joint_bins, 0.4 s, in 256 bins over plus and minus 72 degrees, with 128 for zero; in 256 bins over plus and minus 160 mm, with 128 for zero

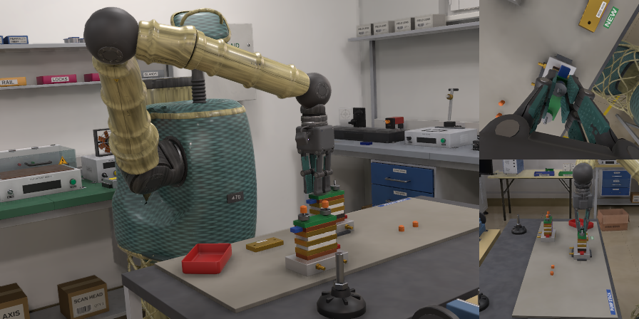R joints 138 29 62 122 -54 -70 -15, 542 -6 134, 0 0 -100, -100 -2 0, 18. Torso joints 407. Camera 1482 -972 410, -78 61 -15, 62 78 -6

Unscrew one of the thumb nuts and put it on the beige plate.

115 133 142 128 120 118 50 1 128
